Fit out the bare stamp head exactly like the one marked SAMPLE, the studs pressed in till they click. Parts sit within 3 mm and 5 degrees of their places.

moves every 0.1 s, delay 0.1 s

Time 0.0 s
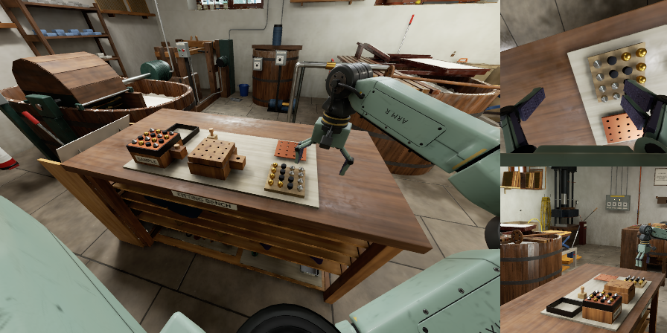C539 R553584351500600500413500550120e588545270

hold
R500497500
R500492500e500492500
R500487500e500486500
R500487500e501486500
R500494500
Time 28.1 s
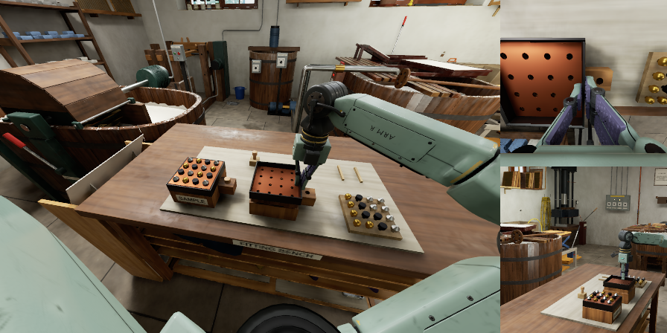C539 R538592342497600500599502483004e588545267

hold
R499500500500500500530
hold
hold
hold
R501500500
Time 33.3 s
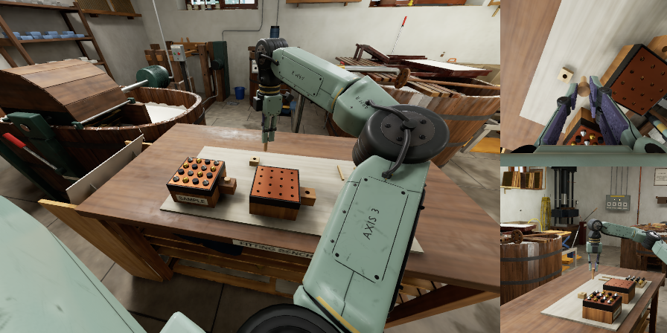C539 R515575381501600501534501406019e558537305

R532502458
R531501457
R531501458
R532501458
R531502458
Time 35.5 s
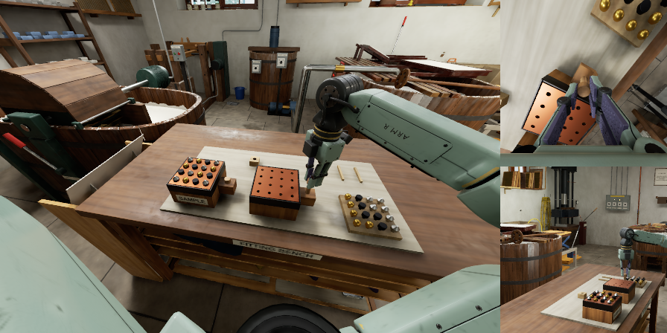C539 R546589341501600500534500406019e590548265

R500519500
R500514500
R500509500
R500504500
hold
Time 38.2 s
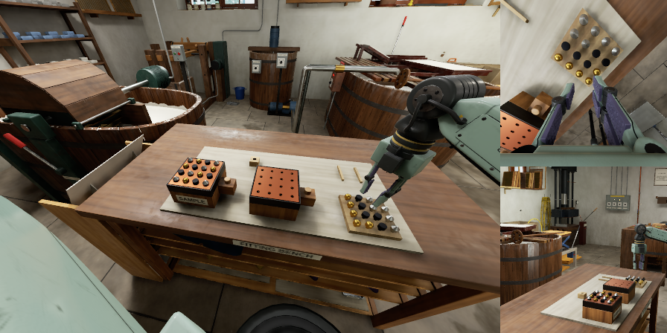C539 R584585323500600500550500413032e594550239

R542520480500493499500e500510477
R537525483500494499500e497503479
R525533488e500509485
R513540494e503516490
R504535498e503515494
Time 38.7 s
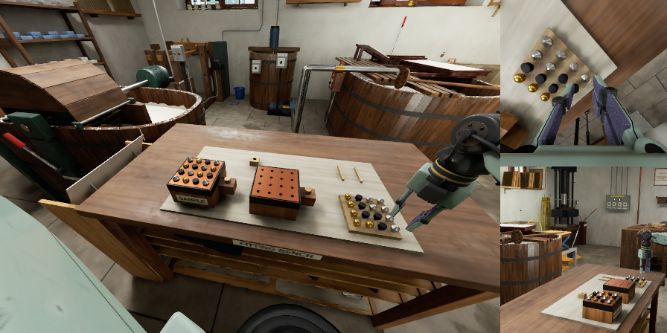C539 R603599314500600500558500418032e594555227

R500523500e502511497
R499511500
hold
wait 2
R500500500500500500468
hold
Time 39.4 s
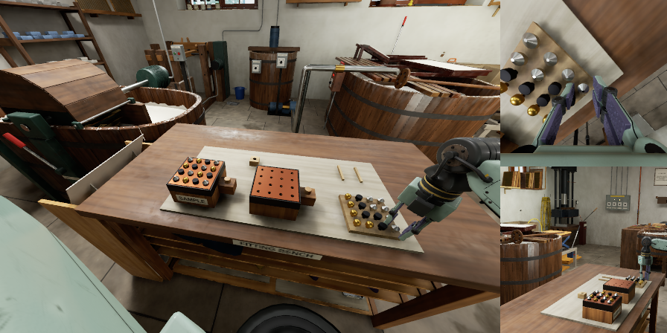C539 R604608314500600500557500418032e595559225

hold
hold
hold
hold
hold
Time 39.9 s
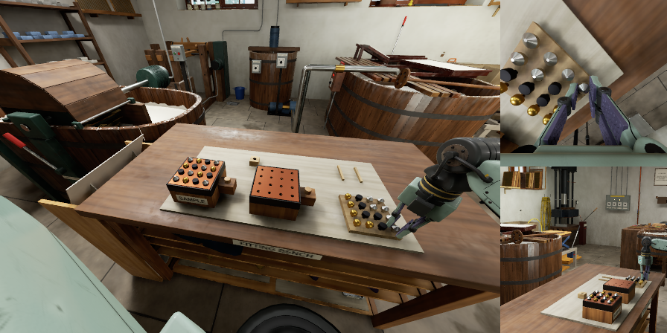C539 R604608314500600500557500418018e595559225

hold
R500494500
R500483500
R499469501
R496456501
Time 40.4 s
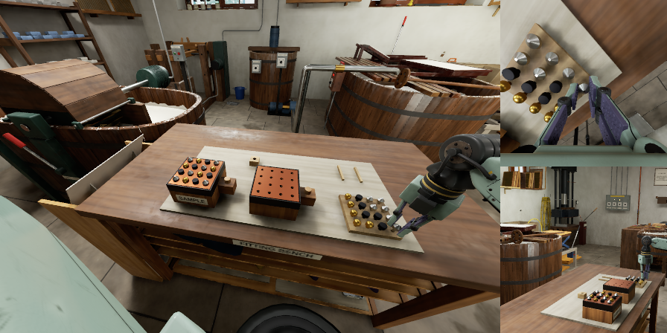C539 R604605314500600500557500418018e594558225

R487455503
R472463507
R459474510
R451483512
R448487512
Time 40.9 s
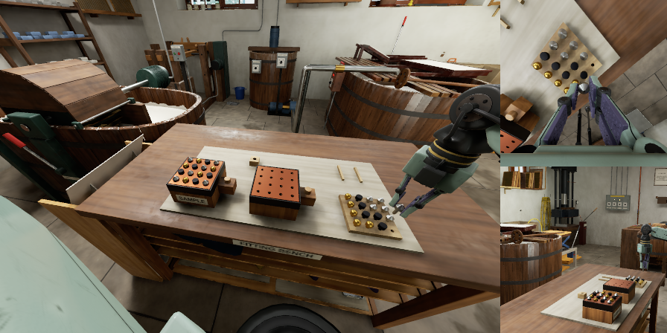C539 R593585316501600500557500418018e591547229

R447489513
R446491513
R445493513e497489524
R445495513e502500531
R447498513e501501533
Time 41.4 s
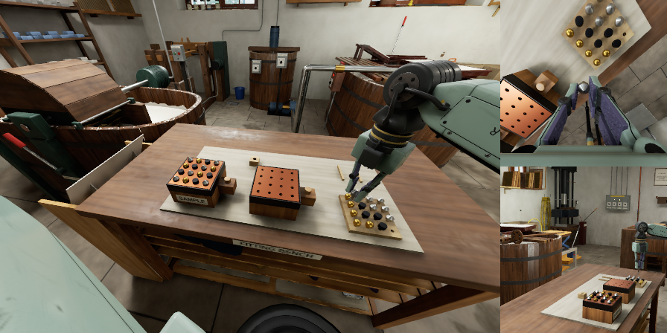C539 R564579323501600500557500418018e589538238

R447501513e500502537
R446502513e498502541
R452502511e494498536
R463502509e494498528
R477501506500500501500e497502520
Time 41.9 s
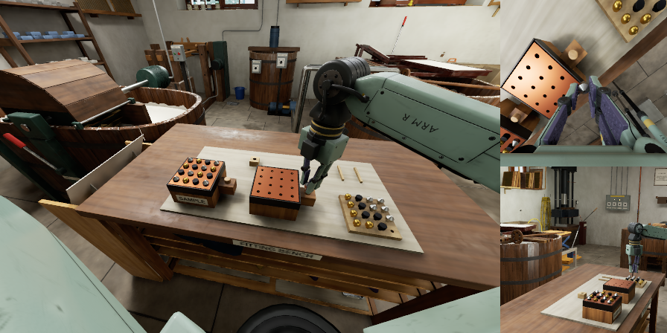C539 R536579329501600500558499418018e587538258

R491501502e500504510
hold
R500500500
hold
R500505500
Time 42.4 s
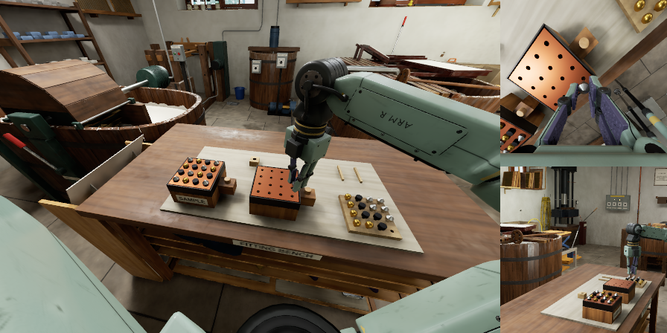C539 R530580331500600500558500418018e587539263

R501514500
R501519500
R500518500
R500517500
R500516500
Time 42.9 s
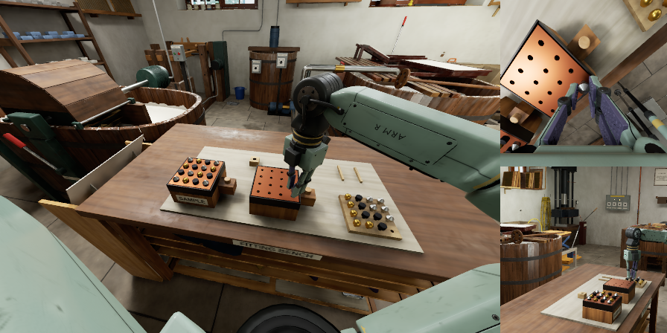C539 R530587331500600500558500418018e588542263

R500515500
R500512500
R501509500
R501509500
R501506500
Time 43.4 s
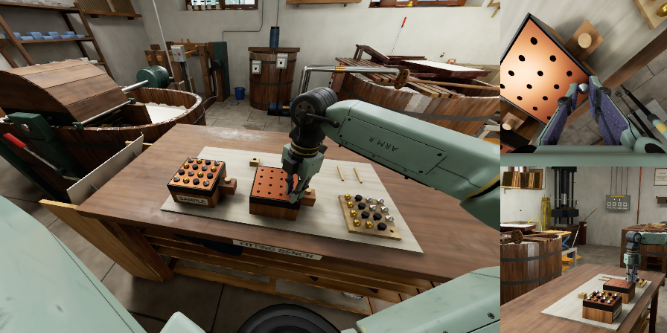C539 R530592331500600501558501418018e589544263

R501500500
R501497500
hold
hold
R501497500500500499514
hold
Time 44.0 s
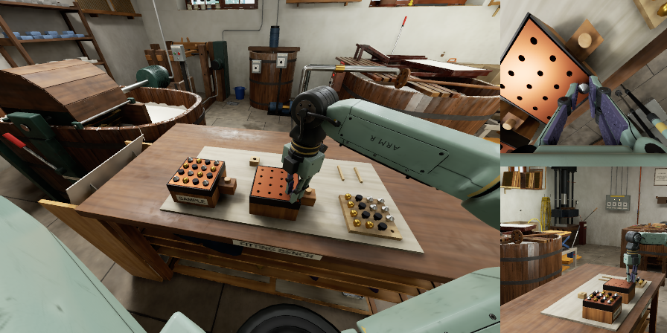C539 R530591330500600500558500418018e589543263

hold
hold
hold
hold
R500494500
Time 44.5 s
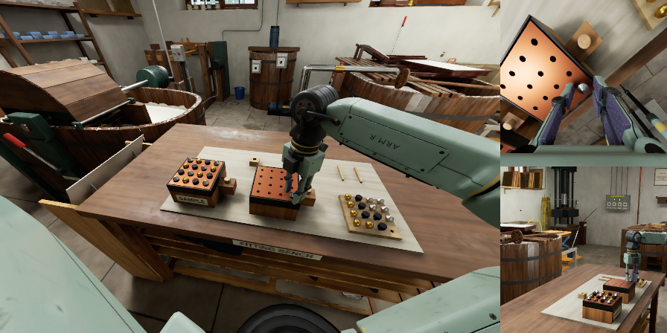C539 R530591330500600500558500418032e589543263

R500483500
R506477499
R517478496
R531486493
R545493489e511515473
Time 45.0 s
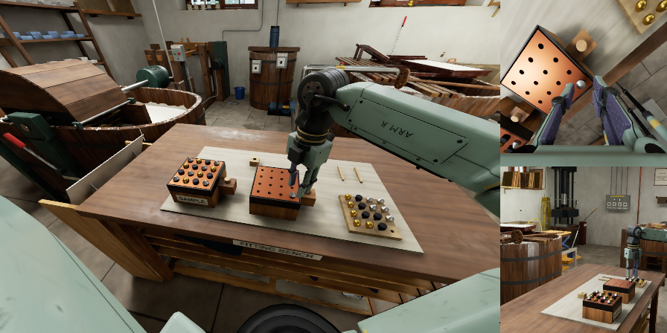C539 R534583330500600500558500418032e588540260

R552500487
R554504487
R555507487
R554509487e502505466
R554512487e499501468
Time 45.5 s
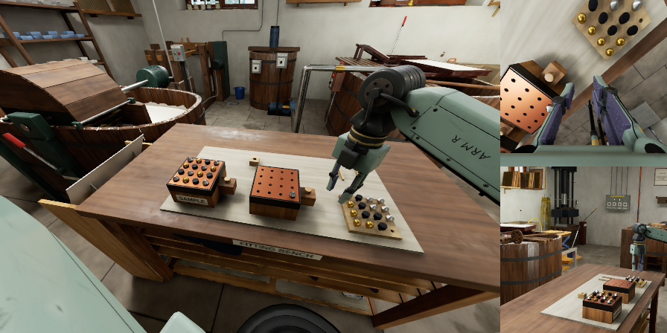C539 R561582324500600500558500418032e594549244

R554514487e500506472
R550518488e498503475
R549522488e498504479
R539528490e502513486
R523539494e505521491
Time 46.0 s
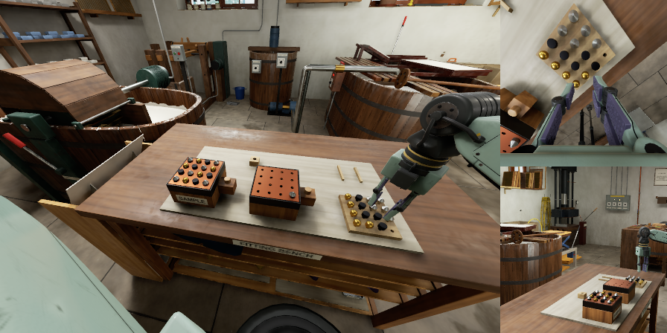C539 R589591317500600500558500418032e593551230

R511541498e505521493
R503532500e503514496
R500518500
hold
hold
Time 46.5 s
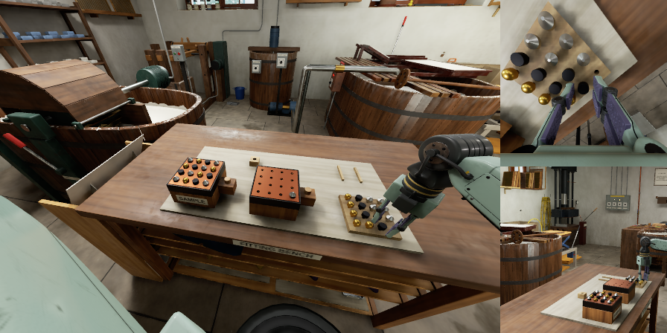C539 R595608316500600500558500418032e595560226

hold
hold
R500500500500500500468
hold
hold
hold
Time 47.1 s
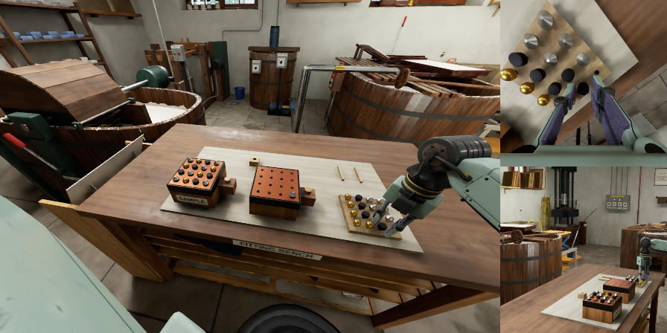C539 R595608315500600500558500418023e595560226

hold
hold
hold
hold
R500499500
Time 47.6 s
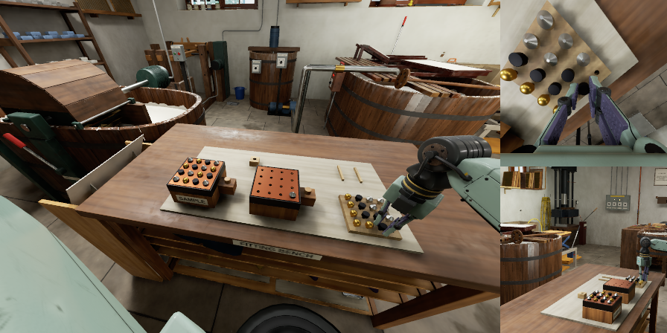C539 R595608315500600500558500418018e595560226

R500490500
R499479500
R498464501
R496455502500499500500
R488460505500492500500
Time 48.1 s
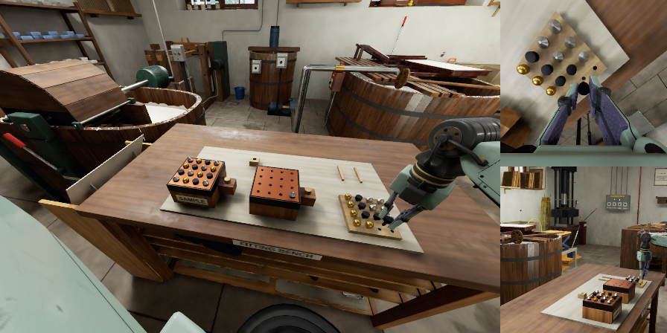C539 R595597316500600500558500418018e594556227

R480469508500484500500
R471481512499477500500
R463486514499472501500
R458489516500470501500
R459489516500470500500
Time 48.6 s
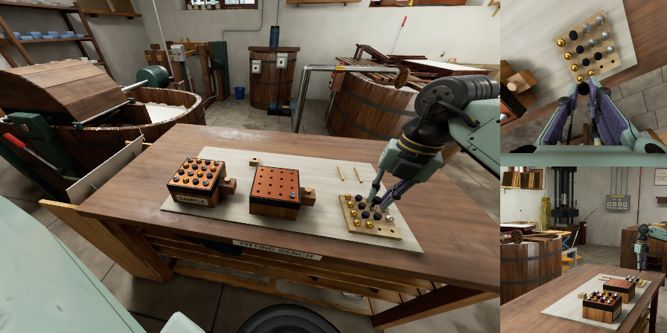C539 R580583321500600500584499446018e593549235

R460491515500470500500
R460493515500470501500
R458495516500470501500
R458496516500471501500
R456498517500470500500e494495533
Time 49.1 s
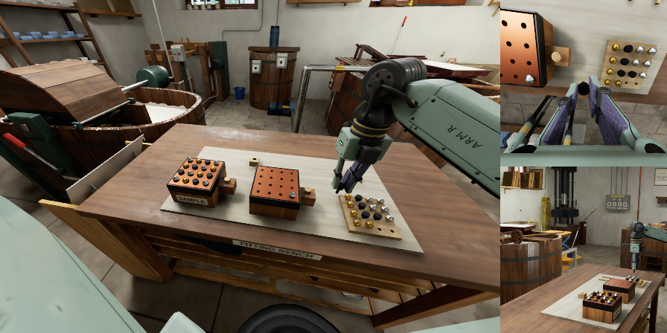C539 R558579329500600500600500499018e593548250

R456500517500470500500e491489530
R457501516500471501500e490492531
R460502515500472501500e491499533
R470502512501478501500e493504528
R479501508501485501500
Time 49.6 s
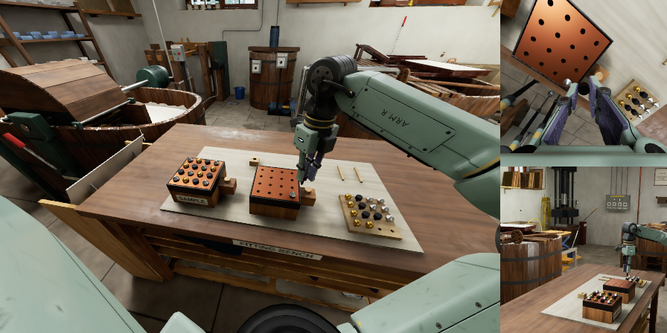C539 R535579337501600499587500550018e588545268

R490500504
R498500501500499500500
R501500500500500500500
R500500500
hold
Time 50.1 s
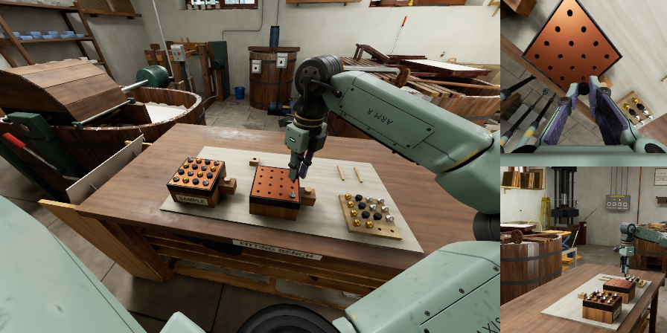C539 R532580339500600500582500558018e587546273

R500500500
R500505500
R500514500
R499519500
R500519499
R500517500
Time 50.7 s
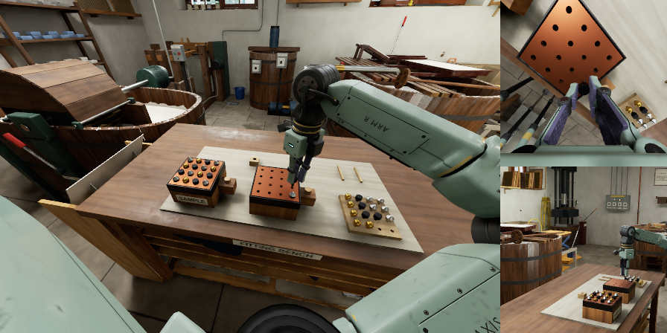C539 R532585339500600500582500558018e588548273

R500516500
R500515500
R500511500
R500509500
R500509500
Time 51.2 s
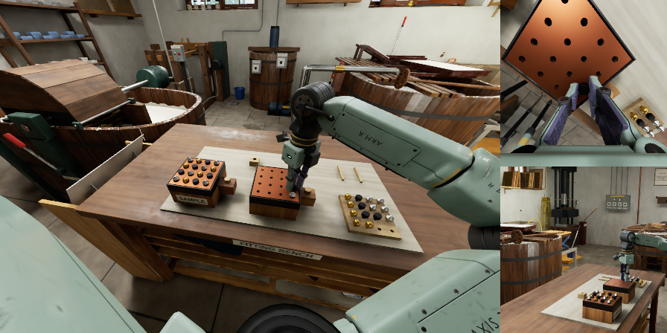C539 R532591339500600501582499558018e589551273

R500506500
R500501500
R500498500
R500497500
hold
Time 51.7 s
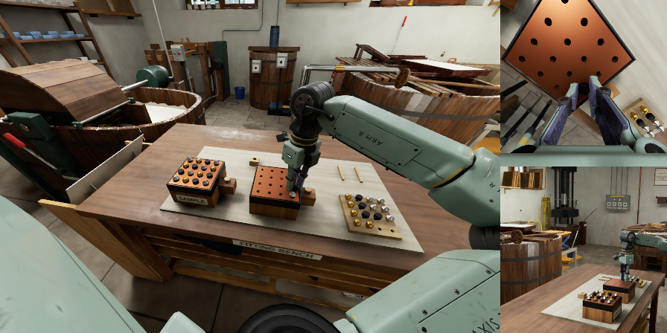C539 R532591339500600500582500558017e589551272

hold
R499497500500500500514
hold
R500498500
hold
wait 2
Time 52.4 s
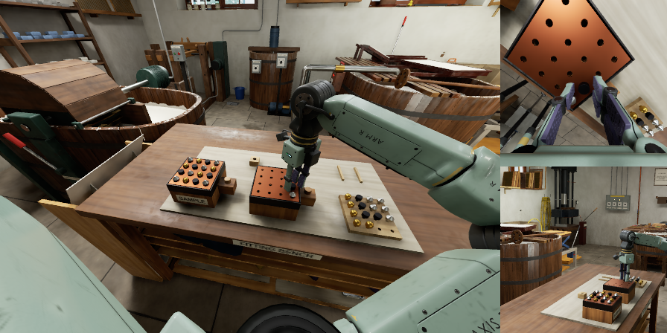C539 R532591339500600500582500558032e589551272

R500495500
R500486500
R503479500500498500500
R508478501500494500500
R516483501500487500500
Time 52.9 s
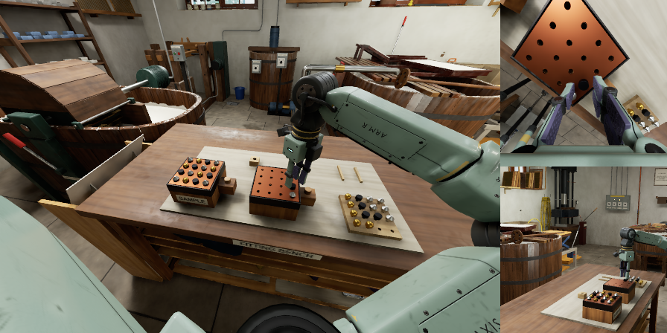C539 R532585339500600500581500558032e588549272

R526492502499478500500e503499490
R532499503500473500500e504500487
R535501503500471500500e505499483
R537503503500470500500e505502484
R537505503500470499500e504500484
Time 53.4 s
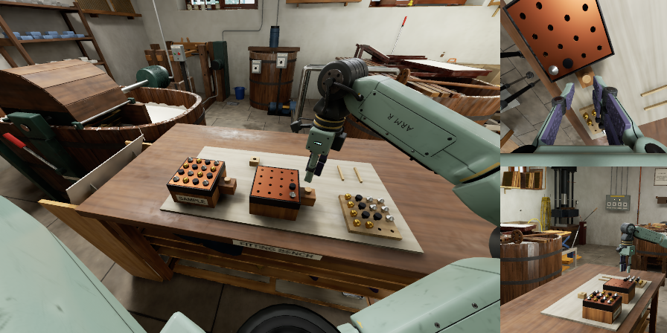C539 R546581340499600500552500585032e590549267

R535507503500470499500e505505488
R532507502500470500500e504503489
R530509502500470500500e503502489
R530510502501470499500e503505492
R532511503501469499500e502502491
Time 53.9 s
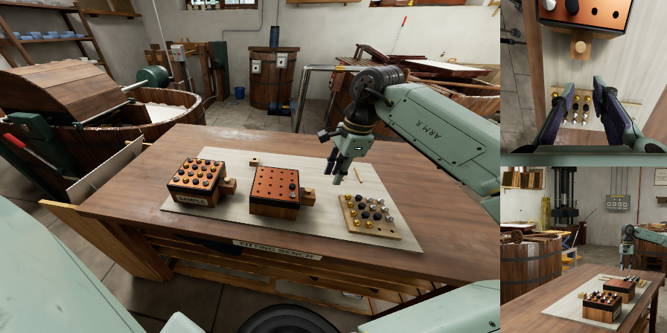C539 R564585342499600500500500600032e592550260

R531512503500470500500e502503494
R529514502500472500500e504510496
R525519502500474500500e503507496
R518526502500482499500e502504493
R511535501501491499500e504510494
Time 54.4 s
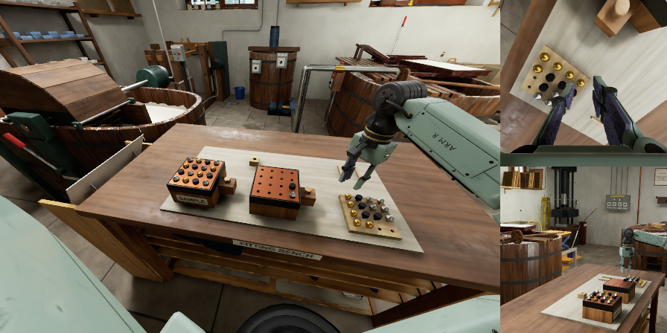C539 R580592343499600500449500586032e594553257

R506537500e506517494
R502528500
R500517500
hold
hold
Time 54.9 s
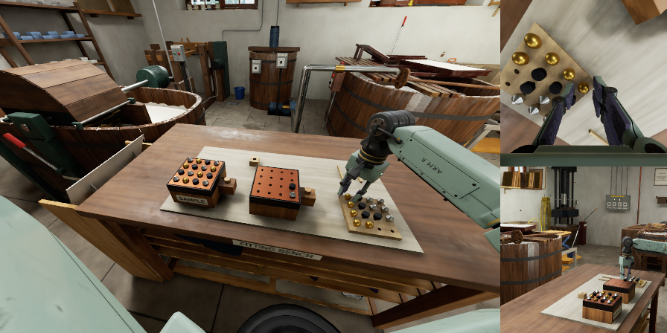C539 R583608344500600500442500581032e596560255

hold
hold
R500500500500500500468
hold
hold
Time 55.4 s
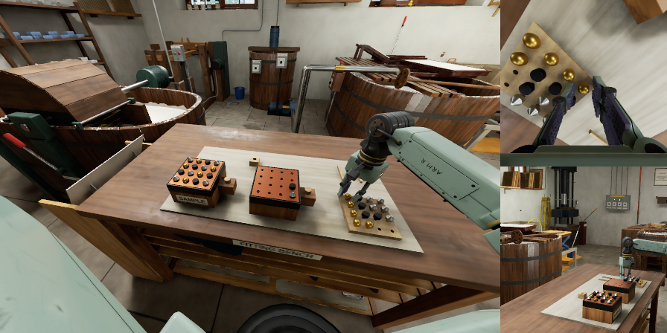C539 R583608344500600500442500581027e596560255

hold
hold
hold
hold
hold
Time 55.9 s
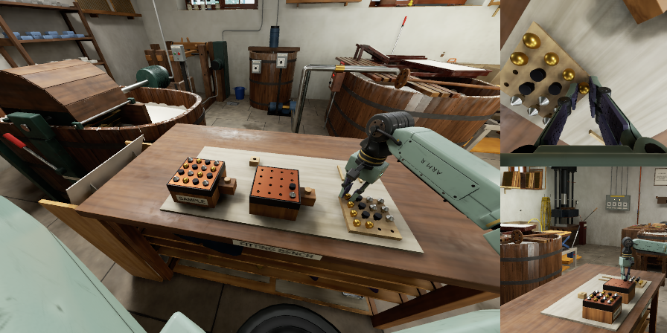C539 R583608344500600500442500581018e596560255

R500498500
R500489500
R499477500
R498463500
R494454501
